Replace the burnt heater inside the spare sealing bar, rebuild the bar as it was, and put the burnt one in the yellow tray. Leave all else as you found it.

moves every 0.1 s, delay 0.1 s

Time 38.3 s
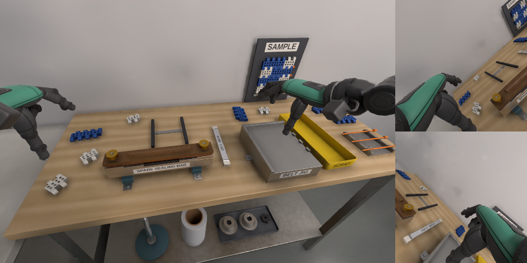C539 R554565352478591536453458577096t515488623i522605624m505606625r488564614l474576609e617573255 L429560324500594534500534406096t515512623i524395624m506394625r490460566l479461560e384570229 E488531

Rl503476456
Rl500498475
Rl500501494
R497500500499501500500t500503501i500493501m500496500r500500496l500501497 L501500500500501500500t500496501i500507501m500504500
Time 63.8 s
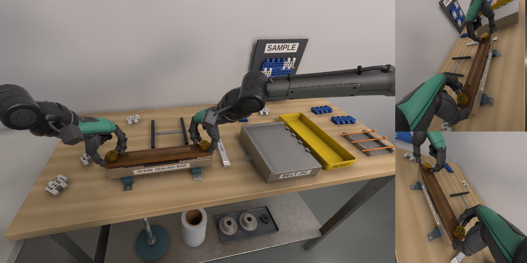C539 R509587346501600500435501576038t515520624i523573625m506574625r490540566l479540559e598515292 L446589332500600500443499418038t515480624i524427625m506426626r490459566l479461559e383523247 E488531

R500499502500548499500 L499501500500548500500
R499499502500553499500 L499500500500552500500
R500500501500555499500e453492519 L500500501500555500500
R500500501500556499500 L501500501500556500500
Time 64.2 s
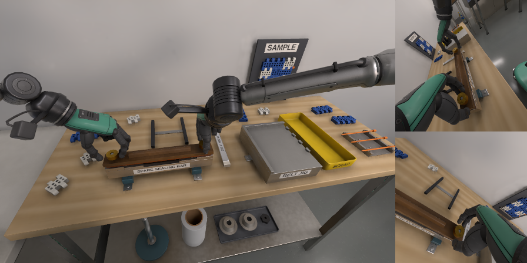C539 R509587346500600500497500600038t515520624i523573625m506574625r490540566l479539560e587511298 L446589333500600500404499471038t515480624i524427625m506426626r490459566l479461559e386533254 E488531

R500500500500557499500e448498515 L501499500500557501500
R500500500500558499500 L501500500500557501500e543498540
R500500500499557499500 L501499501500557501500
R499500499499545499500 L500498501500544502500
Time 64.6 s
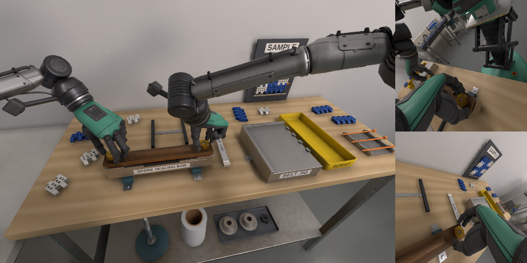C539 R509587347500600501571500570038t515520624i523573625m506574625r490540566l479539560e567510304 L446589333501600500414501550038t515480624i524427625m506426626r490459566l479461559e401536271 E488531

R499501498499523499500 L500500500500523502500
hold
L499499499
hold
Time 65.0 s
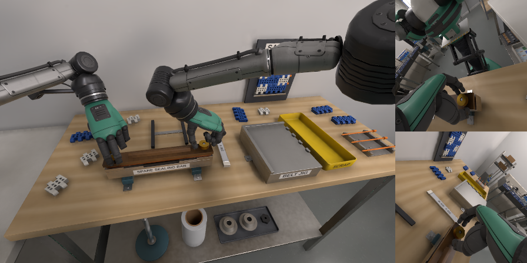C539 R509587347501600500593499536038t515520624i523573625m506574625r490540566l479539560e558514306 L446589333501600500441501581038t515480624i524427625m506426626r490459566l479461559e410536277 E488531

hold
Rt500503500i500497500m500498500 Lt500497500i500502500m500504499
Rt500505500i500495500m500496500 Lt500495500i500504500m500506499
R500499499t500505500i500495500m500496500 Lm500505500
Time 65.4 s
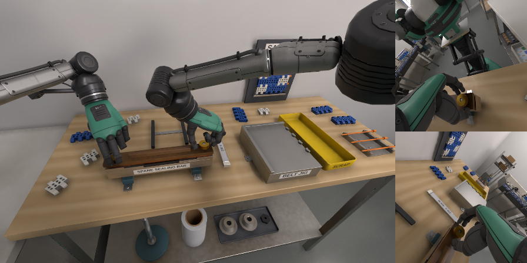C539 R508587347501600500593500536038t515521624i523573626m506573625r490540566l479539560e558514306 L446589333500600500441500580037t515479624i524427625m506427626r490459566l479461559e410536277 E488531

Rt500505500i500495500m500496500 Lt500496500i500504500m500504500
Rt500504500i500495500m500496500 Lt500496500i500504500m500504500
Rt500504500i500495500m500496500 Lt500496500i500504500m500505500
Rt500499500i500497500m500496500 Lt500496500i500504500m501500500
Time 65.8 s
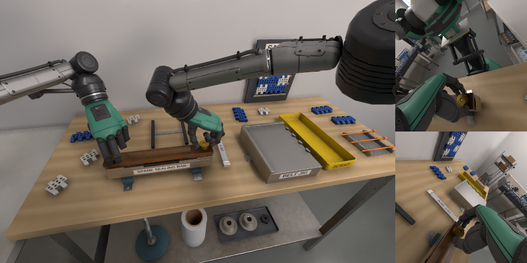C539 R508587347501600500593500536026t515526625i524567626m506568625r490540566l479539560e558514306 L446589333500600500441500580026t515474624i524432625m506432625r490459566l479461559e410536277 E488531

R500500500500496501500t500499500i500500499m500498501 L500500500500496500500t500501500i500504500m500499500e498496499
R500500500500477501500t500507498i500496499m500498499r500500499l500500499 L500500500500477500500t500501500i500504501e482497489
R500500499500457500500t501514497i499493498m500495498r500500497l501500497e531489493 L500500500500457500500t500496499i499500500m500504499
R500500499500446500500t501517495i499492498m500494497 L499500499500446499500t501489497i499504498m500507498r500500498l500499498
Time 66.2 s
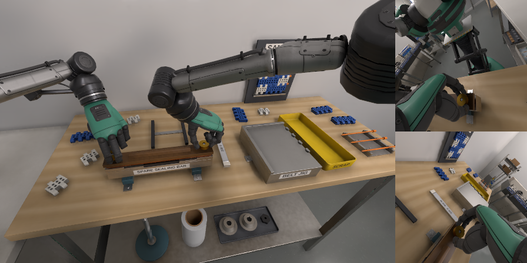C539 R508587347500600500587500548024t515526625i524565625m506566626r490540566l478539560e561513305 L446589333499600500431500572024t515473625i525436626m506432626r490459566l479461559e408534275 E488531

R501499499500444500500t500517495i499492498m500493497r500500497e546492487 L500499500501443499500t501483495i498506497m500510497r500500497l501500497
R501499499500443501500r500500497l501501497 L500499500501442499500t501484495i498509497m499512496
R501499499500444501500e550503482 L500499500501443499500r500500497l501500497e467490458
R501499499500447501500i498491497r500500497 L499499501501447499500r499500497
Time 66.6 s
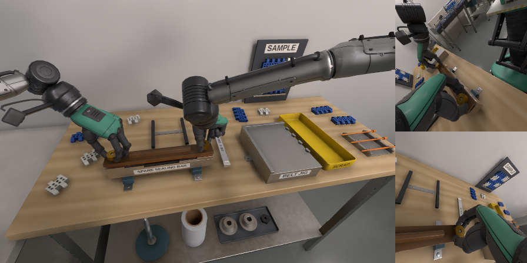C539 R508587347500600499527500596021t517529624i524564625m506565625r490540562l479539556e579510301 L446589333499600499400499501021t515469624i524435625m506432626r491459564l479461557e391534261 E488531

R501500499500451501500r500500497l500500498e538509483 L499499501501450499500m500511496l500500498e483482471
R501500499500454501500 L499499501501453499500r500500497l500500498
R501499499500457501500t499514496r500501497l500500498 L499499501501457499500
R501500499500459501500 L498499501501459499500t499485496r500499497l500499498
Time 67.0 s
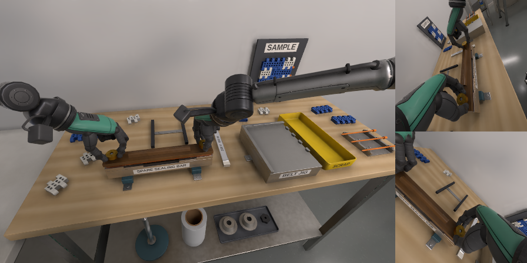C539 R508587346501600500463500593021t517530624i524564625m506566625r491540559l479540554e595513294 L446589332499600499420499440021t516469624i524435625m506432626r490460561l479461555e383527248 E488531

R500499500500460501500 L499499500500460500500
R500499500500461501500r499501499l500501499e509526502 L499499500500460500500
R500499500500460501500e504538506 L498499501501460500500t498486496r500499498l500499499
R500498501500456501500e497541510 L498499501501456500500e511497518
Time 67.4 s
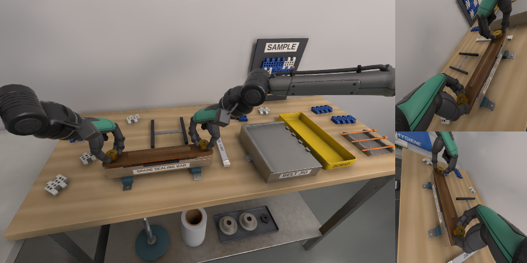C539 R508587346501600500414501551021t515529624i523564625m506566625r490541557l479540552e600520292 L447588332501600499473499404021t516469624i524435625m506432626r490459558l479460552e384522247 E488531

R500498501500452501500t500515496r500501499l500501499 L498499501500451501500
R500499500500448501500 L498499501500447501500
R499499501501445500500 L498499501500445500500t498485495i499508498r499499499l500499499e533494538
R499499501501443500500 L497499500500443500500
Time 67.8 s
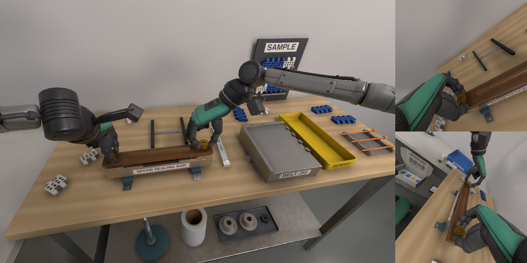C539 R509587346500600500401500486021t515529624i523564625m506566625r490542556l478542551e595534298 L447588333501600500540500408021t516470624i524436625m506433626r490458557l478459551e390521258 E488531

R499498501500443500500 L497499500500443501500e538498535
R499499500500443500500e443498519 L498499499499443501500
R498499500501444500500 L498499499499444500500e540497527
R498498500501459499500 L498499498499459500500t498483495i499505499m500508497e530493517
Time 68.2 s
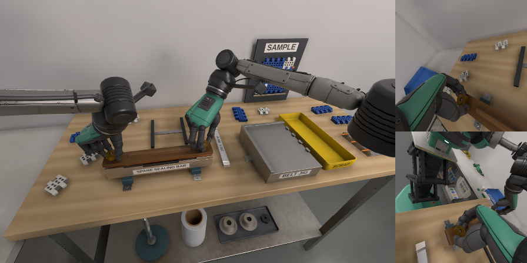C539 R509588346499600500443499418021t516529624i523564625m506566625r490542556l478542551e574536307 L447589333500600501594500466021t515471624i524437625m506434625r489457556l478458551e405521272 E488531

R498498499500481499500 L499499498500481501500
hold
Rt498516495m500494498r500501500
R499499499500500500500 L499499499500500500500
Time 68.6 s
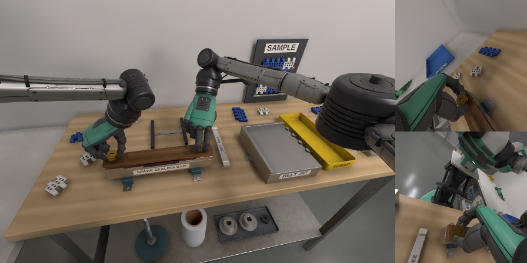C539 R509588346498600499476499403021t516529624i523563625m506565625r490542556l478542551e564536309 L447589334499600501600501503021t514471624i524437625m506433626r489457556l478458551e413520277 E488531

hold
hold
Lt501483495m500509496
hold
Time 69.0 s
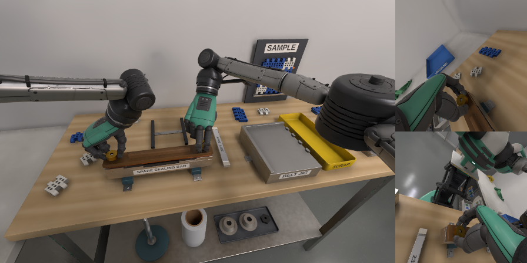C539 R509588346498600498477498403021t516529624i523563625m506565625r490543556l478542551e564536309 L447589334499600501600501503021t514471624i524437625m506433626r489457556l478458551e413520277 E488531

Rt499508498i500496499m500497499 L499499498t500491498i499502499m500505498
R498499499502500498500t500501500i500500501m500499500 L498499497499500499500t499500500i500501500m499500500
Rt500499500i500501500m500501500 Lt500501500i500499500m500499500
R498499500t500499500i499502500m500502500 Lt499501500i500498500m500498500
Rt499498500i500502500m500503500 L500500498499501500500t499501500i500497500m500497500
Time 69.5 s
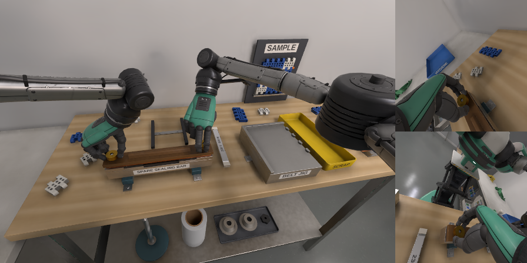C539 R509588346499600499477499403024t516526625i524564626m506566625r490543556l478542551e564536309 L446589333500600501600500503025t515474625i524436626m506433625r489457556l478458551e413520277 E488531

R499499500t499498500i500503500m500503500 Lt499501499i500497500m500497500
R500499500500512499500t499494500i500508500m500506500r500499504l500499503 L500500499500513500500t500506499i500492500m500494500r500500503l500501503
R500500500500534499500t499494500i500507500 L500500499500534500500t500506499m500496500r500501504
R501500499500551499500t499496500r500498507l501498506e551500489 L500499499500550500500t501504500r501503505l501502506e470490477
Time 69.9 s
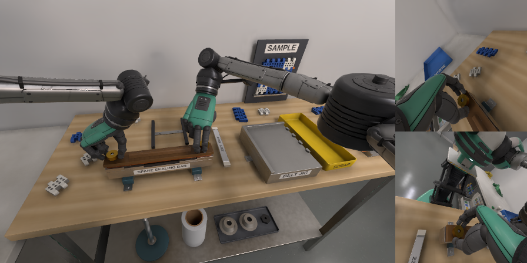C539 R509587346499600500471500404030t516524625i524568626m506570625r490543557l478541551e565536309 L447589333500600500600500496031t514476624i524432626m506429626r489457556l478458551e412519276 E488531

R501498498500556500500r500500504l500499503 L501499499500556500500r500502505l500501504
R501498498500557500500r499501503 L501499498500556500500r500500504l500500503e463496466
R500499499501557500500r500500502l500500502 L500499498500556500500r500499503l500500502
R500500499501555500500r500500502e542488476 L499499499500554500500r500500502e465505462
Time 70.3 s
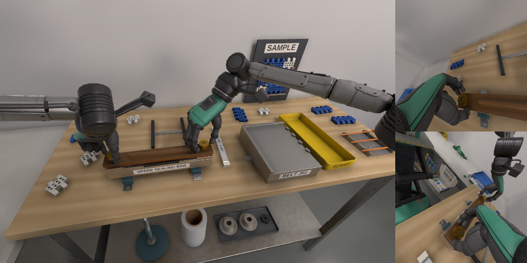C539 R509587346501600500413501451039t515520625i524573626m506573625r490542563l478540556e586535303 L446589333500600500570500428039t515480624i524427626m506426626r490460563l478460557e398516265 E488531

R500500499500551501500 L499500499500551500500r500500502l501500501
R500499499500548501500r500499501l500500502 L499499500501548500500l501500501
R500500499500545501500e512493490 L499501500500545499500r500500501e484508476
R499499500501543500500r500499501e506482493 L499500501500542499500
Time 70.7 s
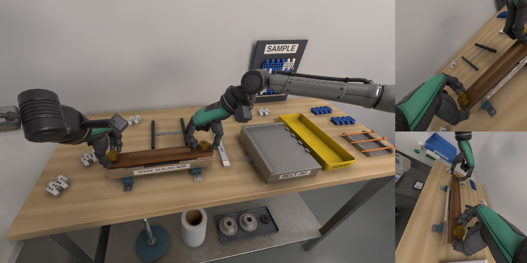C539 R509588346501600500405501532039t515520625i524573626m506573625r490541565l478539559e600531295 L446589333499600500494500400039t515480624i524427626m506426626r490459565l479460558e386520251 E488531

R500500500500542500500l501500501 L499499501500541499500l500501501
R499498500500540500500 L498498502501540499500
R500500500500539500500 L499500501500539499500
R500499501500541500500 L499499501500540500500
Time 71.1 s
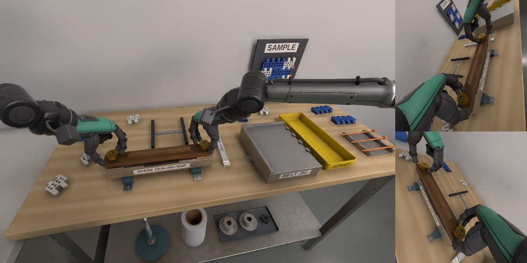C539 R509587346500600500439500579039t515520625i524573626m506573625r490541566l479539560e601524293 L446589333500600500439500421039t515480624i524427626m506426626r490459566l478461559e383522247 E488531

R500500501500544499500 L500500501500543500500
R500500501500548499500 L499500501500547500500
R499500501500552499500 L500500501500552500500
R499500501500555499500e453495521 L500500500500555500500e528509538
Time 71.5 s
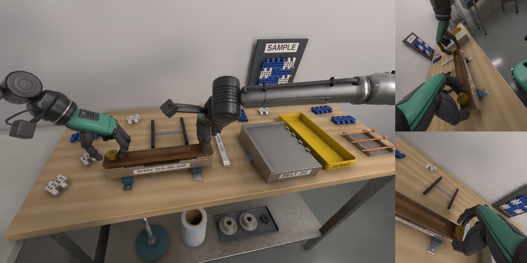C539 R509587346500600500490500600039t515520625i524573626m506573625r490541566l479539560e592523298 L446589333499600499407499464039t515480624i524427626m506426626r490459566l478461559e386530253 E488531

R500500501500557499500 L501500500500556500500
R500500500500557499500e449502516 L501499501500557501500
R500501499499557499500e451498511 L501500500500557501500
R500500500499552499500e454488505 L500499500500552502500
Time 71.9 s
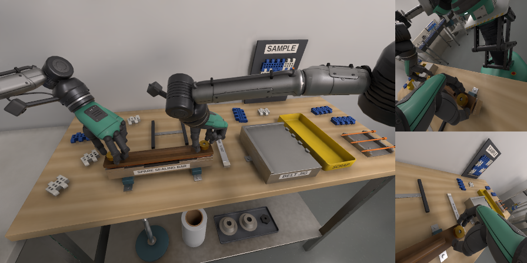C539 R508587347499600501572500569039t515520625i524573626m506573625r490541566l479539560e573523306 L446589333501600500415501552039t515480624i524427626m506426626r490459566l478461559e399534269 E488531

R500498500499532499500 L500499500500532502500
hold
hold
L499499500500500501500
